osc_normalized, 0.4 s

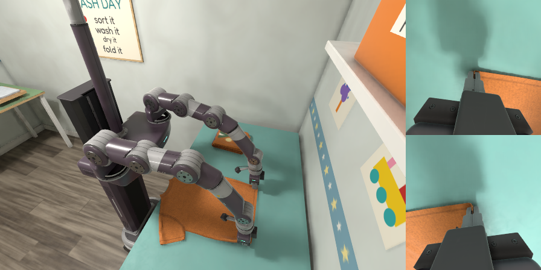R 621 -170 801, 17 0 -99, 0 -100 0, 4. L 630 131 799, 16 1 -99, 0 -100 -1, 3. Base. Camera 552 -551 1662, -24 74 -63, 95 31 0

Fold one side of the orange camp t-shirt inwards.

[0.004, -0.001, -0.003, 0.000, 0.000, 0.000, 0.88, 0.004, -0.004, 0.001, 0.000, 0.000, 0.000, 0.89, 0.000, 0.000, 0.000]
